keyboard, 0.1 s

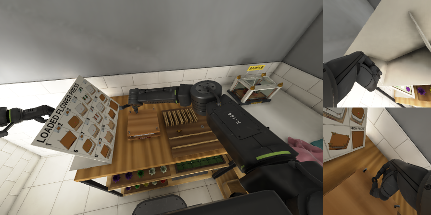R -158 498 458, 1 100 0, -34 1 94, 6, tips 14 24 91, 16 48 92, 5 37 55, -8 35 50, -18 34 45. L -509 427 333, 30 92 25, -71 39 -59, 0, tips 17 -37 68, 15 -40 104, 5 -37 63, -9 -34 56, -19 -33 51. Base. Head -10 46. Camera 1395, 0 72 70, 100 0 0

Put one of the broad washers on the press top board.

R> a9 f1 w1 x4
